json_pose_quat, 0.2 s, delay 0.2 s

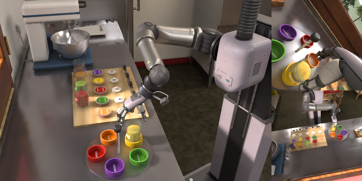R 534 -39 974, 0 0 -100, 94 -34 0, 73, tips 13 -3 105, 20 83 105, 6 82 105, -9 34 55. Base. Camera 964 690 1658, -44 -72 -55, -85 52 0
{"arm": {"position": [0.534, -0.039, 0.974], "rotation": [0.001, 0.819, 0.573, -0.001], "gripper": 0.073, "thumb": [0.013, -0.003, 0.105], "index": [0.020, 0.083, 0.105], "middle": [0.006, 0.082, 0.105], "ring": [-0.009, 0.034, 0.055]}, "base": [0.000, 0.000, 0.000]}

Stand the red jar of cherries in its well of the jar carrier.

{"arm": {"position": [0.554, -0.127, 0.999], "rotation": [0.001, 0.820, 0.573, -0.002], "gripper": 0.076, "thumb": [0.013, -0.005, 0.105], "index": [0.020, 0.084, 0.105], "middle": [0.006, 0.083, 0.105]}}
